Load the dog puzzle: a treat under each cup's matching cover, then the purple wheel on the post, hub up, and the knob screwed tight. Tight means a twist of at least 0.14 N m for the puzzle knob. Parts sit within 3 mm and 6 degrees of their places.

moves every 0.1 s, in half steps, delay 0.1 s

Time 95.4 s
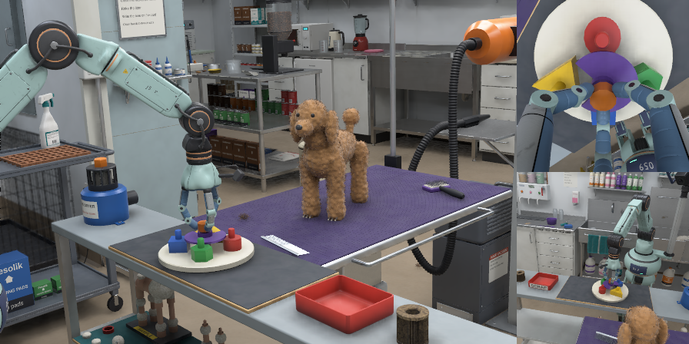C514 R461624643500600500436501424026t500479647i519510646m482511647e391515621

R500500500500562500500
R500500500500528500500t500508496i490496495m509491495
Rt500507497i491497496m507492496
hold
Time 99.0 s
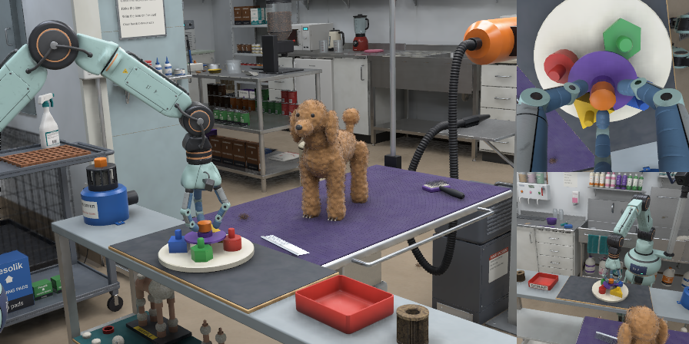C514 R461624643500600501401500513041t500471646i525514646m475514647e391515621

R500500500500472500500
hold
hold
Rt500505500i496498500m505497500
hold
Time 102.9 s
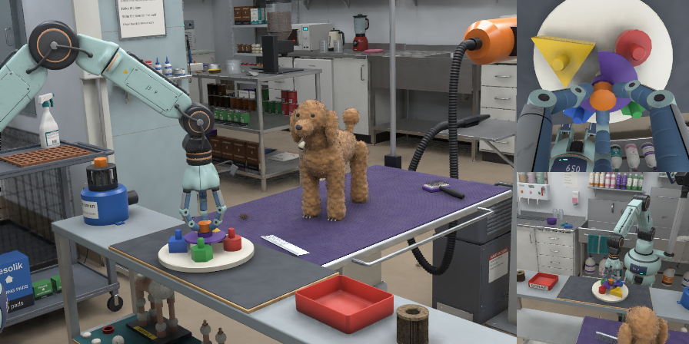C514 R461625643500600500495500400026t500479646i519510646m482510646e391515621

R500502500500614500500
R500502500500598500500
R500500500500578500500
R500500500500544500500
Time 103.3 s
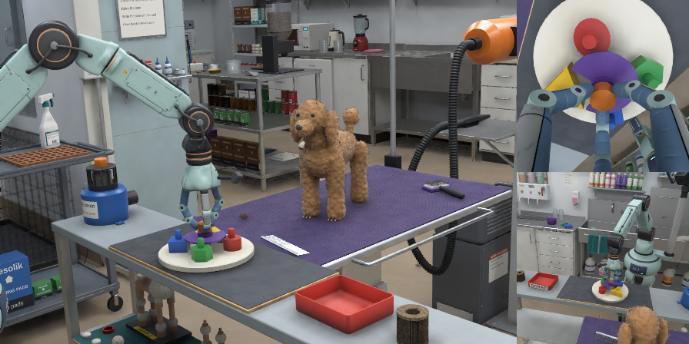C514 R461625643501600500423501436026t500479646i518511646m482510646e391515621

R500502500500516500500
hold
hold
R500500500500498500500t500507498i492496497m508494497
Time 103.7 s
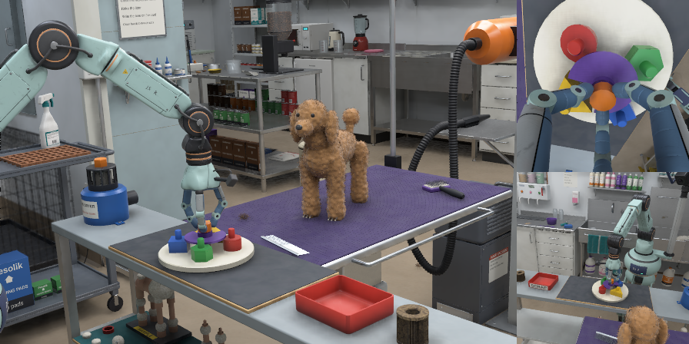C514 R461625643501600500412501453026t500479646i518511646m482510646e391515621

R500500500500490500500t500502499i497499499m503498499
R500502500500468500500t500499500i501500500m499500500
R500502500500444500500t500497500i503501500m497502500
R500500500500418500500t500495500i504502500m496503500
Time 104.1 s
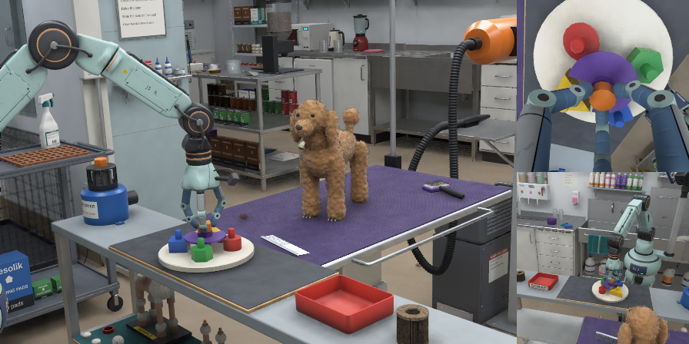C514 R461625643501600500418501443028t500478646i519511646m481510647e391515621

R500500500500396500500t500495500i505503500m495504500
R500500500500388500500i504502500
R500500500500386500500m498502500
R502500499500384500500
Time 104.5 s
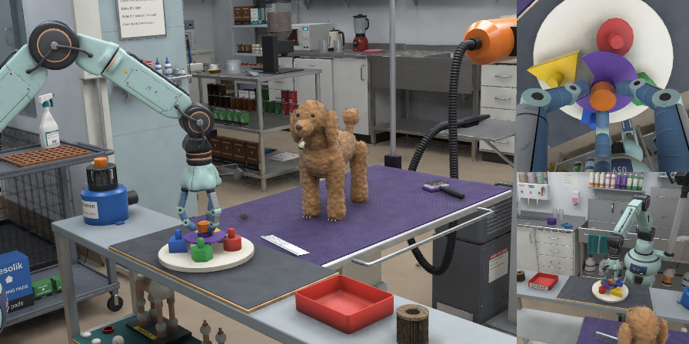C514 R461625643500600500475501403040t500472646i524514646m476514647e391515621

R500500500499386498500
R500500500499388498500
R500498500500386500500
R500500500500388500500
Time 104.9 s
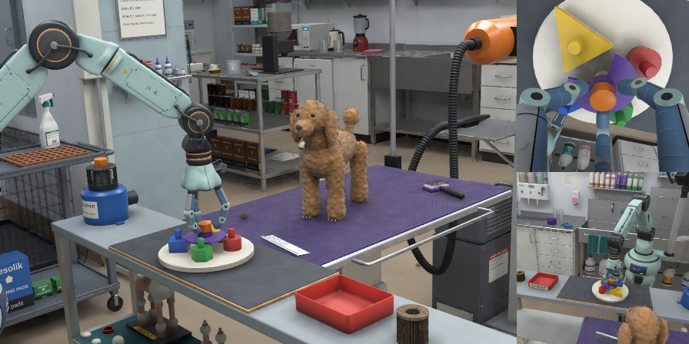C514 R461625643501600500557500418041t500472646i525514646m475514647e391515621

R500500500500386500500
R500500500500388500500
R500500500500386500500
R500500500500386500500
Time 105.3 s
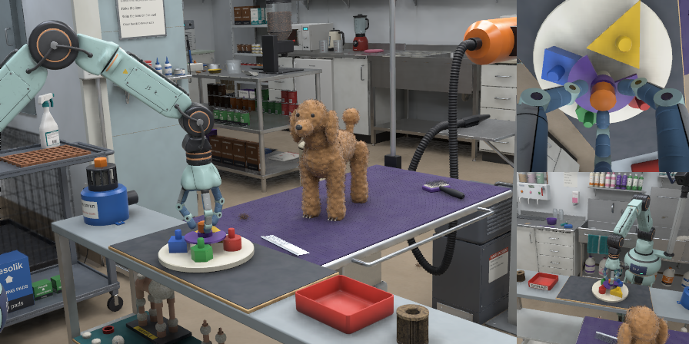C514 R461625643501600501599500489041t500472646i525514646m475514647e391515621

R500500500500390500500
R500500500500406500500
R500500500499424498500
R500500500499458498500
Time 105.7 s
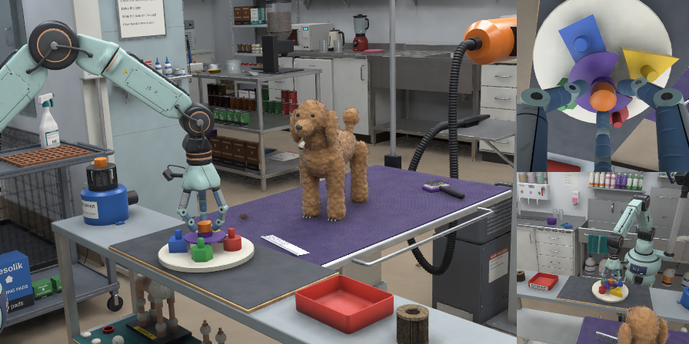C514 R461625643500600501577499564041t500472646i525514646m475514647e391515621

R500500500500486500500
hold
hold
Rt500505500i496498500m505497500
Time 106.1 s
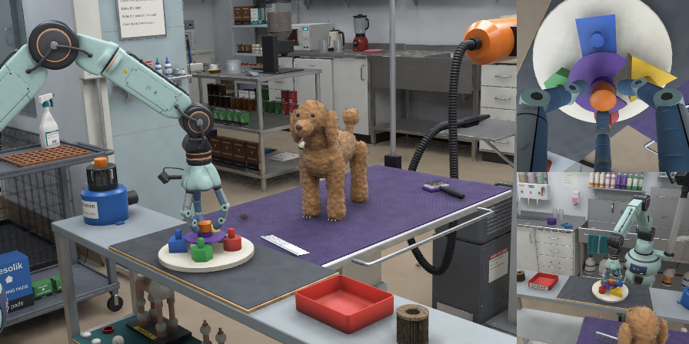C514 R461625643501600501564499577041t500472646i525514646m475514647e391515621

hold
Rt500505500m505497500
Rt500505500i496498500m505497500
Rt500505500m505497500
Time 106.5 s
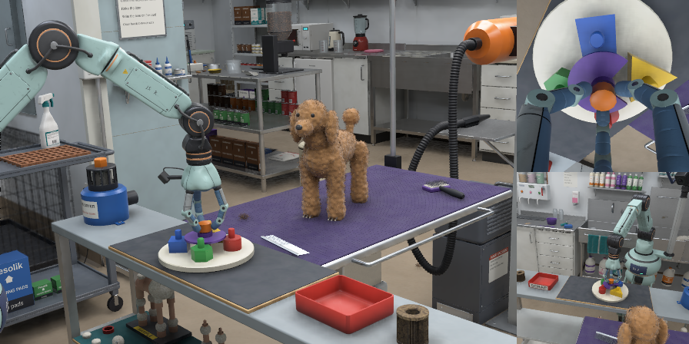C514 R461625643501600501564499577031t500477647i521512646m480512647e391515621

Rt500499500i497498500m501500499
Rt500503499i497499499m504497498
Rt500508497i491495496m511493495
Rt500511495i488493494m514492493
hold
R501500502500504500500t500510496i489494495
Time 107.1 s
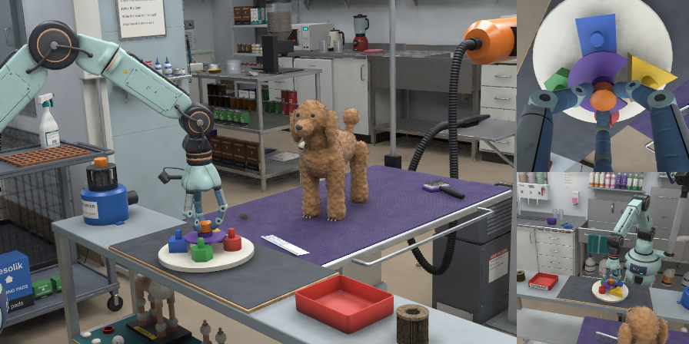C514 R461625643501600501564499577026t500479646i519511646m482511647e391515621

R501500502500526500500m512492494
R501500502500554500500
R500500500500582500500
R500500500500596500500
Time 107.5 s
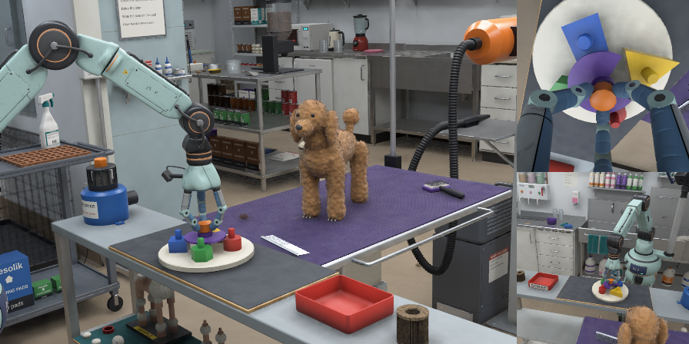C514 R461625643501600501583499556026t500479646i519510646m482510646e391515621

R501500502501604502500t500511495i488494494m514491493
R501500502501608502500t500513494i486493493m515490492
R501500502500606500500t500514494i485492492m517490491
R501500502500606500500
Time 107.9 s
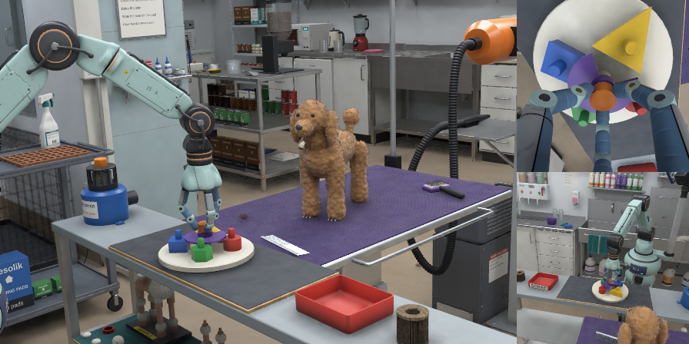C514 R461625643500600500598500482026t500479646i518511646m482510646e391516621

R500500500500606500500
R500500500500604500500
R501500502500604500500
R502500501500608500500t500511495i487493494m514490493
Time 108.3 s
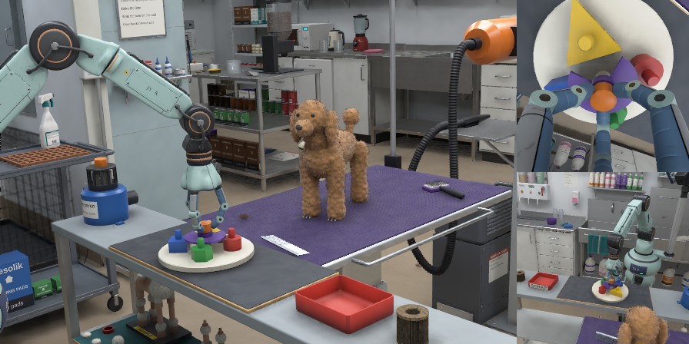C514 R461625643500600500556500417026t500479646i519510646m482511646e391515621

R502500501500606500500t500510496i488495495m512490494
R502500501500602500500t500511495i485496494m512486493
R502500499500590500500t500513494i482498493m513483491
R500500500500570500500i481500493m512480491
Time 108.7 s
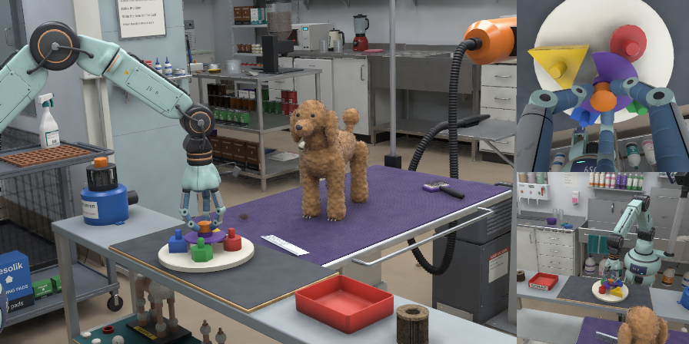C514 R461625643500600500482500402026t500480646i521506645m486516646e391516622

R500500500499540498500i480501493m511479491
R500500500500514500500t500513494i480504493m509476491
Ri481506493m508475490
R500500500500502500500i481507494m508474490
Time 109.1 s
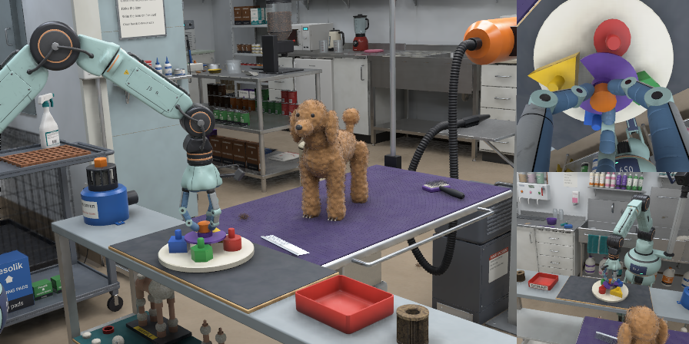C514 R462625643500600500459500409025t500480646i520504645m486517646e391516622

Rt500510496i486502496m509482493
R498500501500500500500t500503499i495501499m503494498
R498498501500498500500t500499500i501500500m499501500
R498498501500498500500t500497500i503502500m497501500
R498492501t500495500i504503500m495502500
R500470500t500483500i514512501m482506500
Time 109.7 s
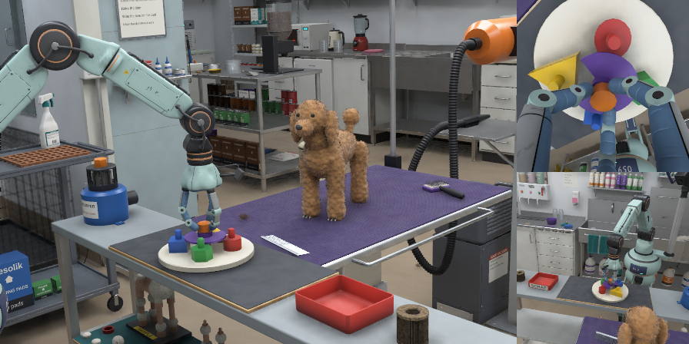C514 R461625643500600500460500408030t500478646i522504645m485519646e391516621

R498446499501500498500t500473500i523519501m473509500
R484428494508490490500t500468500i527521501m468511500
R468418490515476479500i519515500
R452418484518462468500
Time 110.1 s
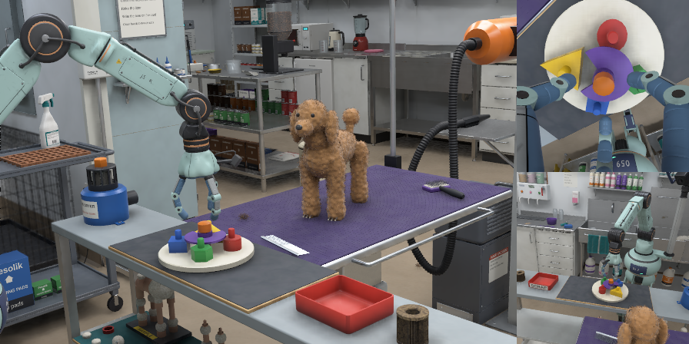C514 R460615643503600503463504407081t500451647i543522647m460526647e385509619

R442426478520454459500m495501500
R445438480516456460500i501502500m498500500
R454448483513462463500
R468464490507472473500
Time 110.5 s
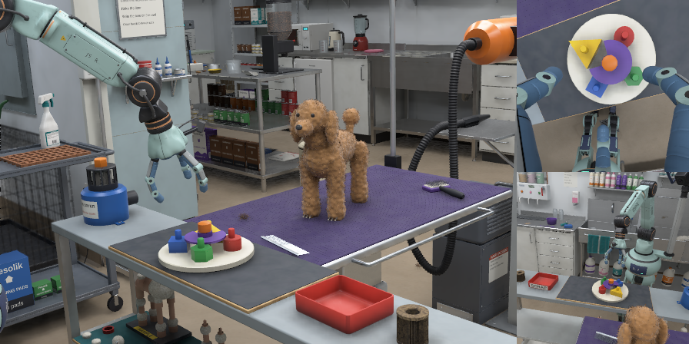C514 R450598639527594521496523403105t500440647i552529647m448530647e361494611

R479476491504482482500
R491490496502490491500
hold
hold
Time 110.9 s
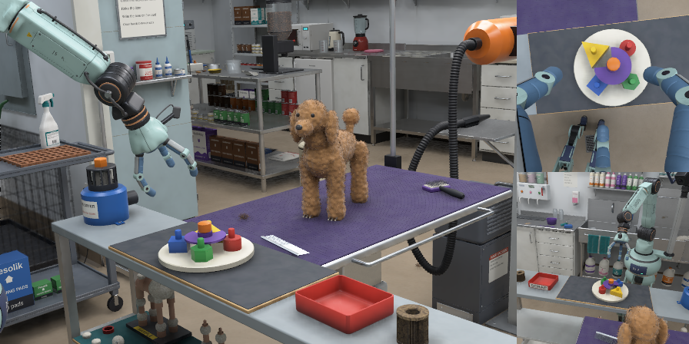C514 R445592638537588530515526405105t500440647i552530647m448530647e350490608

hold
hold
hold
hold
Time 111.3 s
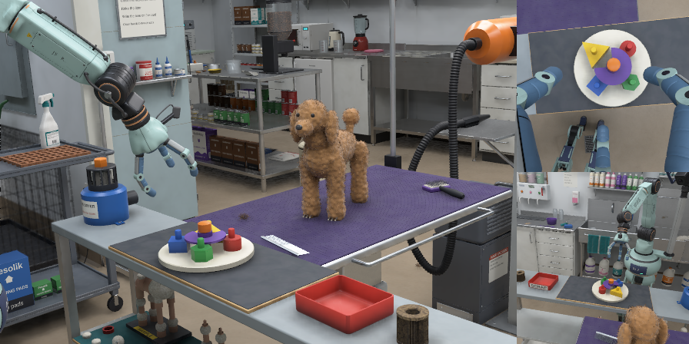C514 R445592638537588530515526405105t500440647i552530647m448530647e350490608

hold
hold
hold
hold
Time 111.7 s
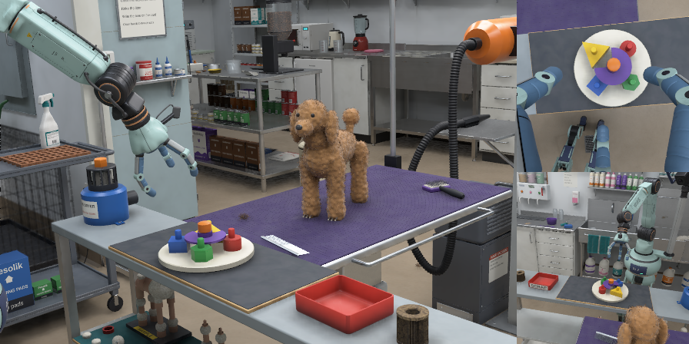C514 R445592638537588530515526405105t500440647i552530647m448530647e350490608

hold
hold
hold
hold
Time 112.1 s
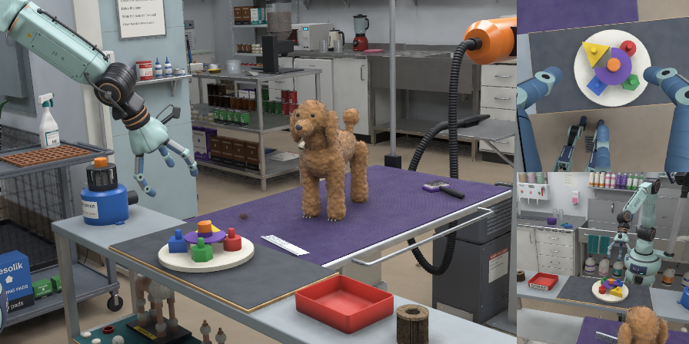C514 R445592638537588530515526405105t500440647i552530647m448530647e350490608

done
